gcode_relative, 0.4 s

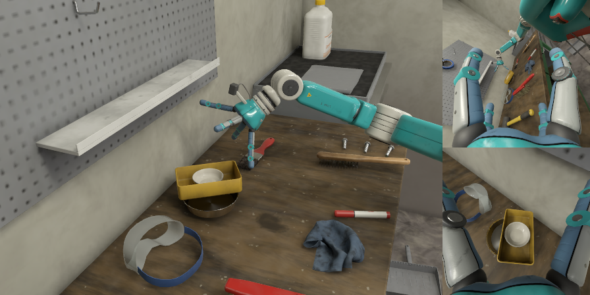R 447 -712 191, 81 -11 -58, -47 -71 -52, 126, tips 0 -105 99, 104 0 100, 0 104 100, -104 0 100. L 407 93 251, -41 -91 -7, -88 42 -24, 126, tips 0 73 123, 73 0 123, 0 -73 123, -73 0 123. Camera 738 169 658, -28 -84 -47, -94 34 -4

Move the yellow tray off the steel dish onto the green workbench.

T1 G91 G1 X20.0 Y-19.2 Z-20.1 A4.1 B4.0 C-4.2 S126.1
